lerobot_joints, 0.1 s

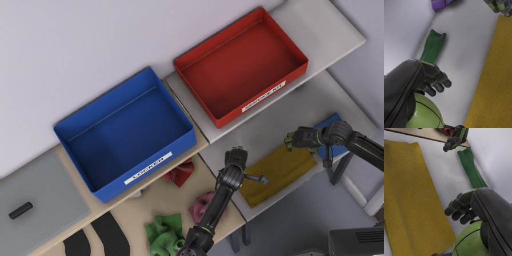R joints 18 37 -21 106 50 -71 -15, 467 -207 83, 1 -1 -100, 75 66 0, 63, tips 15 8 124, 21 85 125, 4 85 125, -13 86 122, -27 84 111. L joints 66 24 -85 84 54 -48 25, 537 3 85, -1 0 -100, -73 68 1, 62, tips 15 -8 124, 21 -85 125, 4 -85 125, -13 -86 122, -28 -88 109. Torso joints 471. Base. Camera 50 321 1932, 36 -13 -92, -55 -83 -10
{"right_j1.pos": 17.6, "right_j2.pos": 37.0, "right_j3.pos": -20.8, "right_j4.pos": 106.4, "right_j5.pos": 50.5, "right_j6.pos": -70.6, "right_j7.pos": -14.6, "right_grip.pos": 65, "right_thumb_x.pos": 14.7, "right_thumb_y.pos": 7.6, "right_thumb_z.pos": 124.4, "right_index_x.pos": 20.7, "right_index_y.pos": 85.2, "right_index_z.pos": 125.4, "right_middle_x.pos": 4.1, "right_middle_y.pos": 85.3, "right_middle_z.pos": 124.9, "right_ring_x.pos": -12.9, "right_ring_y.pos": 85.9, "right_ring_z.pos": 122.1, "right_little_x.pos": -26.6, "right_little_y.pos": 84.2, "right_little_z.pos": 110.5, "left_j1.pos": 65.6, "left_j2.pos": 23.8, "left_j3.pos": -85.3, "left_j4.pos": 84.4, "left_j5.pos": 53.8, "left_j6.pos": -48.2, "left_j7.pos": 24.6, "left_grip.pos": 65, "left_thumb_x.pos": 14.9, "left_thumb_y.pos": -8.0, "left_thumb_z.pos": 124.3, "left_index_x.pos": 21.2, "left_index_y.pos": -85.2, "left_index_z.pos": 125.1, "left_middle_x.pos": 4.0, "left_middle_y.pos": -85.5, "left_middle_z.pos": 125.1, "left_ring_x.pos": -12.8, "left_ring_y.pos": -85.7, "left_ring_z.pos": 121.8, "left_little_x.pos": -27.6, "left_little_y.pos": -88.3, "left_little_z.pos": 108.8, "t1.pos": 470.9, "forward.pos": 0.0, "left.pos": 0.0, "turn_left.pos": 0.0}

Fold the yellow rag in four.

{"right_j1.pos": 18.4, "right_j2.pos": 38.2, "right_j3.pos": -22.1, "right_j4.pos": 106.1, "right_j5.pos": 56.2, "right_j6.pos": -71.0, "right_j7.pos": -21.9, "right_grip.pos": 65, "right_thumb_x.pos": 14.8, "right_thumb_y.pos": 7.7, "right_thumb_z.pos": 124.5, "right_index_x.pos": 20.7, "right_index_y.pos": 85.4, "right_index_z.pos": 125.3, "right_middle_x.pos": 4.2, "right_middle_y.pos": 84.5, "right_middle_z.pos": 124.8, "right_ring_x.pos": -12.8, "right_ring_y.pos": 86.1, "right_ring_z.pos": 122.1, "right_little_x.pos": -26.6, "right_little_y.pos": 85.2, "right_little_z.pos": 110.5, "left_j1.pos": 66.6, "left_j2.pos": 22.9, "left_j3.pos": -85.9, "left_j4.pos": 81.2, "left_j5.pos": 62.9, "left_j6.pos": -45.3, "left_j7.pos": 11.5, "left_grip.pos": 65, "left_thumb_x.pos": 15.1, "left_thumb_y.pos": -8.7, "left_thumb_z.pos": 124.0, "left_index_x.pos": 21.1, "left_index_y.pos": -84.6, "left_index_z.pos": 125.1, "left_middle_x.pos": 4.0, "left_middle_y.pos": -85.5, "left_middle_z.pos": 125.0, "left_ring_x.pos": -12.9, "left_ring_y.pos": -85.9, "left_ring_z.pos": 121.8, "left_little_x.pos": -27.7, "left_little_y.pos": -88.5, "left_little_z.pos": 108.8, "t1.pos": 470.9, "forward.pos": -0.1, "left.pos": 0.0, "turn_left.pos": 0.0}
